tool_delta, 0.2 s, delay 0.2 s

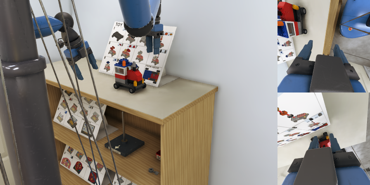R 58 288 1268, 1 100 0, 57 0 -82, 40. L -225 335 1121, 28 94 19, -66 34 -67, 73. Base. Camera 458, -1 36 93, 100 3 0

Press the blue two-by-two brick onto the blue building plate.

done
